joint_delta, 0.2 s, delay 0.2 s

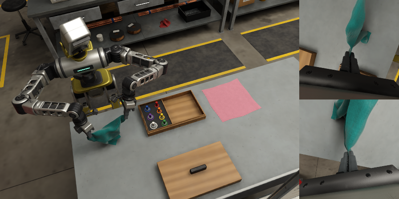R joints 103 22 -95 87 -83 86 -58, 493 -58 164, 11 4 -99, 84 53 11, 3. L joints 84 50 -64 108 -89 89 -30, 466 159 198, 24 -31 -92, -97 -8 -22, 2. Torso joints 364. Base. Camera 1214 143 1238, -61 13 -78, 30 95 -8

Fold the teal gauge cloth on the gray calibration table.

R545507515463513534600498 L582396469383476603489498
